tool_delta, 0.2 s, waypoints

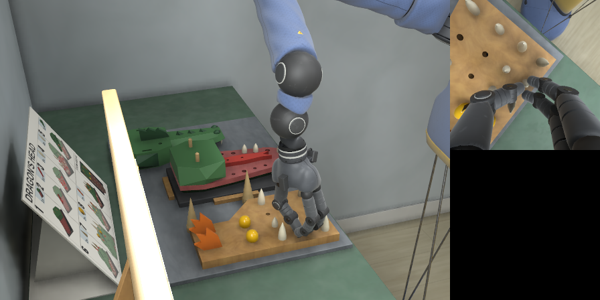R 146 752 984, 12 99 -3, 74 -11 -66, 0, tips 0 -12 175, 15 13 178, -15 5 175. Base. Camera 809, -2 49 87, 100 3 0

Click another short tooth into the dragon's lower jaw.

R505500466500499500501t500501500i500496499m500504502 B500500500
